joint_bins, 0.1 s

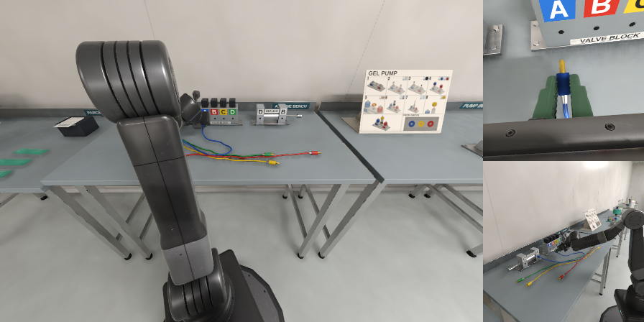R joints 9 25 89 -36 24 46, 653 -201 49, 66 -34 -67, -46 -89 0, 14. Torso joints 204. Base. Camera -93 -39 416, 69 -35 -63, -45 -89 0

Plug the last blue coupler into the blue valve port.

128 129 123 139 134 117 0 128 128 128 128
